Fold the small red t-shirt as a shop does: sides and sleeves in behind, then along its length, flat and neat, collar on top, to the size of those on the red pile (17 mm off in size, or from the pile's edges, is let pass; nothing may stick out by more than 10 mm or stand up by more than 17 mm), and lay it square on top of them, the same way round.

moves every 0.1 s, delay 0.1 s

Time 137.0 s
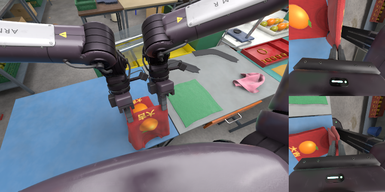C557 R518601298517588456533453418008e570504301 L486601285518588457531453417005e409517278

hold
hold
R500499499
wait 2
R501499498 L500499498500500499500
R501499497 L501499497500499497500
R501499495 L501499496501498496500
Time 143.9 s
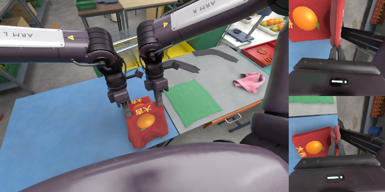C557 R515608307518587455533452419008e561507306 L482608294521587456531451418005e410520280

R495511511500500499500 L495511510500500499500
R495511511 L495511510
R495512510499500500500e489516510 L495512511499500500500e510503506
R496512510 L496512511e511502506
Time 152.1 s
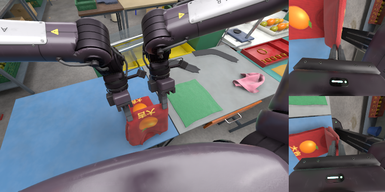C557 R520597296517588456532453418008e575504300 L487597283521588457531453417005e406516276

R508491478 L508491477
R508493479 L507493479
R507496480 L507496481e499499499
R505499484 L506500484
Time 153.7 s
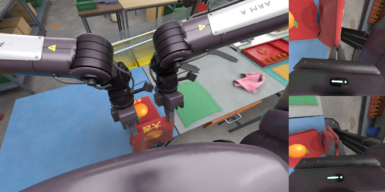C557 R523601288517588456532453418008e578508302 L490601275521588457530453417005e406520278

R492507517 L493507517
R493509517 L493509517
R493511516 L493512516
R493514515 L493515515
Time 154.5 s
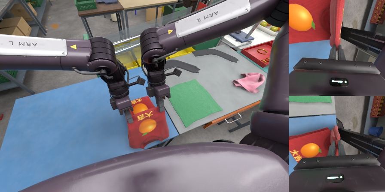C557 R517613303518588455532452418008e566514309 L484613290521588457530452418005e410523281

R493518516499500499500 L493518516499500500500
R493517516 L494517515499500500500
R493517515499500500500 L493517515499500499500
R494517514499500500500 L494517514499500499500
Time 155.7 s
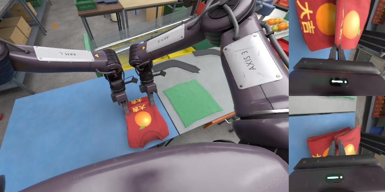C557 R509634322520585451531447421008e544529315 L477634309522585453530448420005e420534289

R498506506 L498507506
R498505504500500500500 L498505504
R499504503 L498504503
R499502501
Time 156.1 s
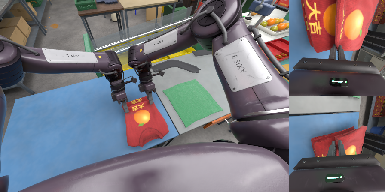C557 R508637325520585451531447421008e541531316 L476637312523585452529447420005e422536290

R500500500500500500500 L499501499500500500500
hold
R500500499 L499501500500500500500
hold
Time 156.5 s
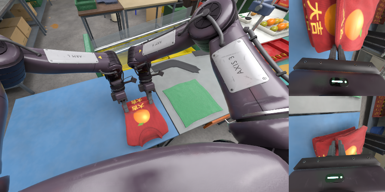C557 R508637325520585451531447421008e540531316 L475637313523585452529447420005e422536290

L500500499
hold
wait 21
R500500499500500500517 L499501499500500500520
hold
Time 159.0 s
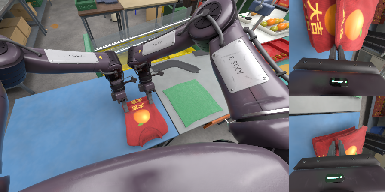C557 R508637325520585451531447421008e540531316 L475637313523584452529447421005e422536290

hold
hold
hold
hold
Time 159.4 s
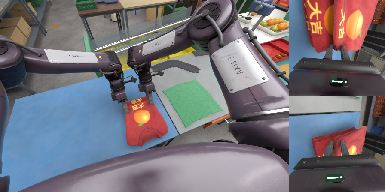C557 R508637325520585451531447421025e540531316 L475637313523584452529447421025e422536290

R500499499 L500499499501500501500
R500497501502500501500 L499497501503500502500
R499496502504500501500 L499495503504501503500
R498495503505500502500 L498493505505501504500e508490500
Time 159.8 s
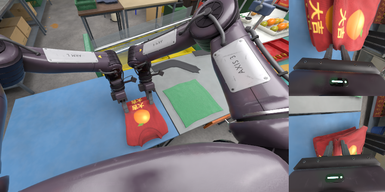C557 R508636326519586453532449420025e542530315 L475636313521587455530450419025e422534290

R498494504505500502500 L498492506506501504500e506488499
R499494504505500502500 L497492506507501504500
R498494504506500502500 L497490506508500504500
R498492505506500502500 L496489507509500504500
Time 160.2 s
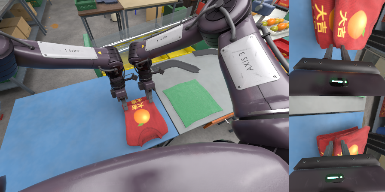C557 R507634328516590460533457416025e546527315 L474633317514592464532461414025e422529288

R497492505506500503500 L497487506509500503500
R498491505507500503500e511498500 L498485504509500503500
R498490505507500503500e512498500 L498484503509500504540
R499489504507500503500e511496499 L499484502509500503540
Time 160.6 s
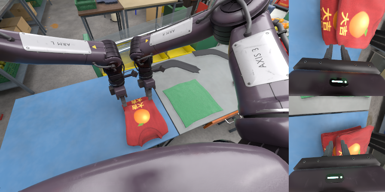C557 R506630331512595470535467412025e552525315 L472627320509597477534475409025e420523285

R499488502507500502500 L499485502509499501540
R499487501507500502500 L496486501508499498540
R499488501507500503540 L494486502507499495540
R499488500508500503540 L491488502507499493540
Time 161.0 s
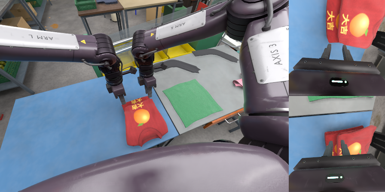C557 R505625333508598480536479409025e558521313 L471620321512599490535486407051e412519281

R499489499509500503540 L489489501507499493540
R498490499509500504540 L488489500506499494540
R498491498509500504526 L487490500506499494540
R499492498510500504500 L485491501506499494540e477500481
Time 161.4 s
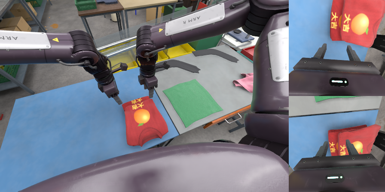C557 R504621333503600494537493407066e565518311 L466616322522598500535492407081e400518273

R498493498509500504500 L484493500506499494529e478501480
R498494498508500503500 L483493500505499495500
R498494498508500503500 L483494500505499495500
R498495498507500503500 L485496500504499495500
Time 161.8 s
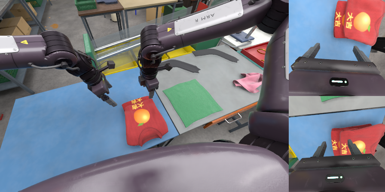C557 R504618332497600507537508407070e570516309 L458613323530595509536497407110e390519263

R498496497506500503500 L486497499504500496500
R498496498506500502500 L487497500504500497500
R499497498504500502500 L490497499503499498500
R499499498502500501500e499497499
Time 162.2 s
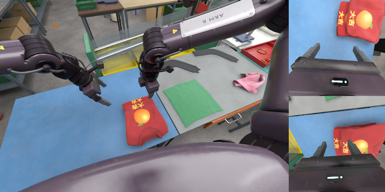C557 R503616332494599516536517408070e573515308 L453612323535593514537500407110e384522256

hold
hold
hold
R501499499
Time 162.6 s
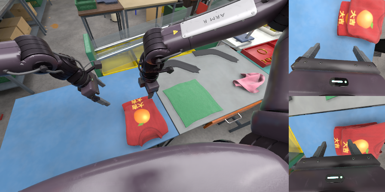C557 R502617332494598516536517408070e572514308 L452612323535593514537500407110e384522256

B498500500
B489501500
B475501500
B462501500
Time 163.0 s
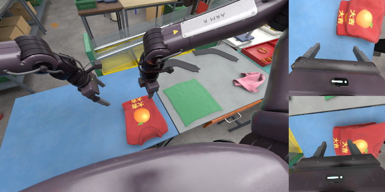C557 R503617331494599515536517408070e573514305 L452612321535593513537499407110e384521253

B451502500
B444503500
B441503500
B442502500
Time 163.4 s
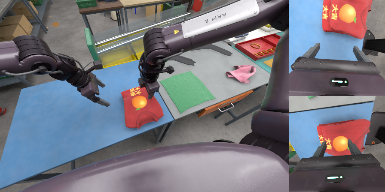C557 R502616332494598516536518408070e572514308 L452611322535593514537501407110e384522256

B447502499
L500501502 B455502499
B466502500
B479501500
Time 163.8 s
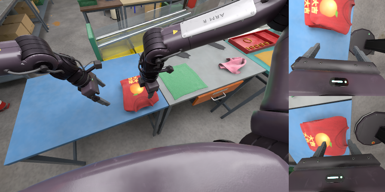C556 R502616333494598516536518408070e572515309 L452611324535593514537500407110e384522258

hold
hold
hold
hold
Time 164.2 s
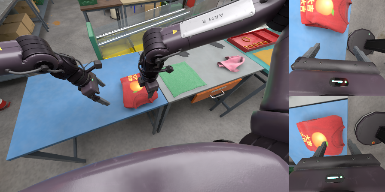C557 R502617332494599516536517408070e572514307 L452612323535593514537500407110e384522256

hold
hold
hold
hold
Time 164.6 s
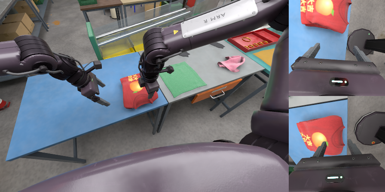C557 R502616332494598516536518408070e572514308 L452611323535593514537500407110e384522257

hold
hold
R501501496503500501500 L500499500
R501502494505500502500 L498498501501500499500
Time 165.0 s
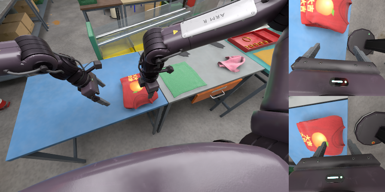C557 R502617331493598518536519409070e573514307 L452612323535593514537500407110e384522256

R501504493506500503500 L497498503501500498500
R500505492507500503500 L497499504501500498500
R500506492508500503500 L497500505501500498500
R501506492509500503500 L496499505501500497500
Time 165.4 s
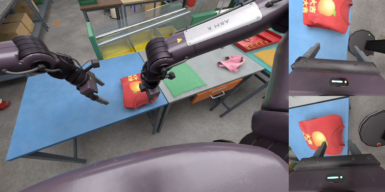C557 R502619329489595528535530411070e574515308 L450612325538591515537500407110e383523255

R501508491510500504500 L495498506501500497500
R500509491511500504500 L495498506501500497500
R500509491511500504500 L496499506501500497500e496510500
R501509492511500505500e495512507 L495499507502500497500e495512500
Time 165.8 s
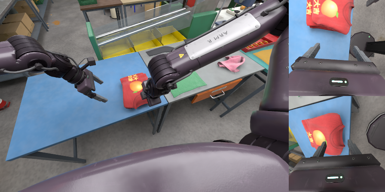C557 R502623325483589543533546417070e573518309 L448611328542589516537500407110e381526254

R501511492511500505500e496520510 L495499507502500497500e497508500
R500511492511500504500e492521511 L495498507501500497500
R500511493511500504500e490524511 L495498506501500497500
R500511494511500504500e492528511 L495498506502500497500
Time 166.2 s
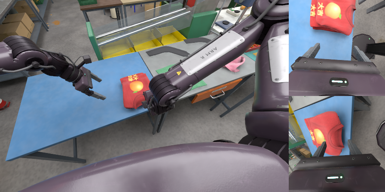C557 R502628322478579557529561426070e569527314 L445611332546587518537500407110e380528253

R500511494510500504500e488526510 L496499506501500497500
R501511494510500504500 L496499506501500497500
R501511495509500503500 L496499506501500498500
R500511496508500503500 L496498506501500498500
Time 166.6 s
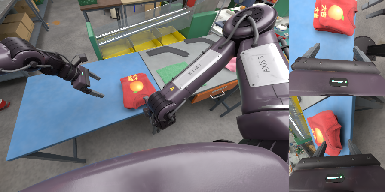C557 R502634320473569568525573436070e563538318 L443611335550584520537500407110e379530253

R500510496508500503500 L497498505501500498500
R500508495507500503500e504540501 L498499504501500498500
R500507496506500503500e506531499 L498499503501500498500
R501506497506500502500e505520498 L499498503
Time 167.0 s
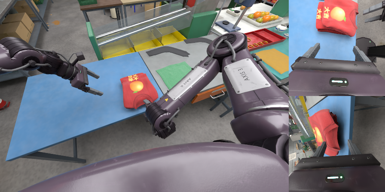C557 R502638319470560574522580444070e564554318 L442610337553582521537500407110e379531253

R500503497e500509499 L500498501501500499500
Re496500501
L500500499
hold
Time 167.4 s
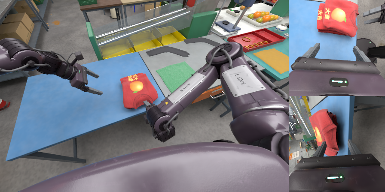C557 R502639319470557576522582447070e565558318 L441610338554582521537500407110e379531253

hold
hold
L502499499
hold
L502499499
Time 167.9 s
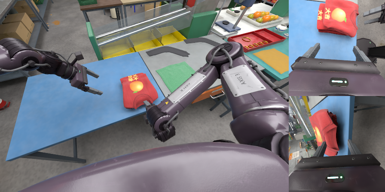C557 R502639319470557576522582447070e565558318 L442610338553582521537500407110e379531253

hold
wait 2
R500500499501500501500
R499501501
R498501503502500501500
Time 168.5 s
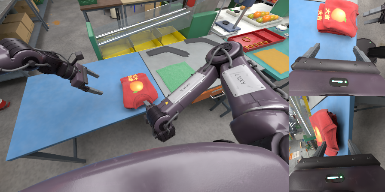C557 R502639319469557577521582447070e562556319 L442610338553582521537500407110e379531253

R498501504503500501500
R497502505503500501500
R497502506503500501500
R496502507504500501500
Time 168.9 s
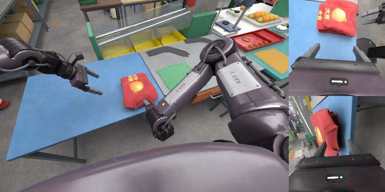C557 R501640322469553579520585451070e557554319 L442610338553582521537500407110e379531253

R496501509504500502500
R496500510504500502500
R496499510504500502500
R497500510503500501500
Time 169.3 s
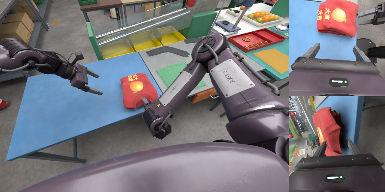C557 R499641327467547582518588456070e549551319 L442610338553582521537500407110e379531253

R496499511503501501500
R496499510503501501500
R496499509502500501500
R497498509
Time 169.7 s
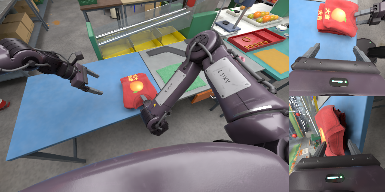C557 R497641332467543584516590460070e543548318 L442610338553582521537500407110e379531253

R497498508
R498498505
R499498503501500500500
R500499501
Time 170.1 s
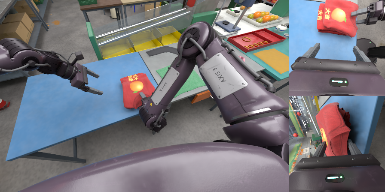C557 R495641336467542584516591461070e538543317 L442610338554582521537500407110e379531253

hold
hold
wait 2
R501499498500500500496
R502498497500500501490
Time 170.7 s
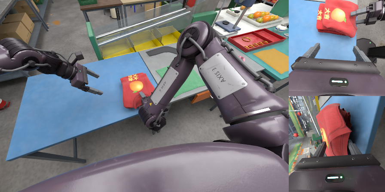C557 R495640336467542584516591461070e537543317 L442610338554582521537500407110e379531253

R502496496
R502494496500500500484
R502494496
R502494496500500500491
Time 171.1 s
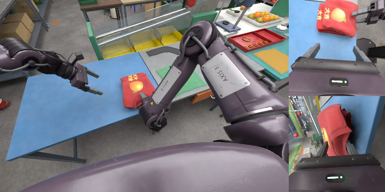C557 R495639335466542584516591461054e540543318 L442610338553582521537500407110e379531253

R501493497
R501493497500500500494
R501494497
R501493497500500500496
